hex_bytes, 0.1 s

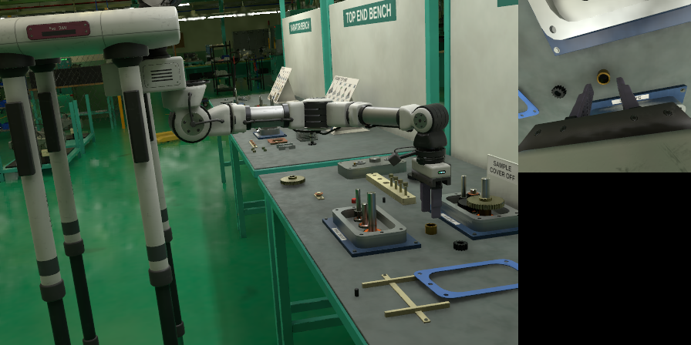R 380 430 1251, 0 100 0, -15 0 99, 43. Base. Camera 1309, -2 23 97, 100 9 0

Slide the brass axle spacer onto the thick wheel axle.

8027FF8068008008009BB800800800
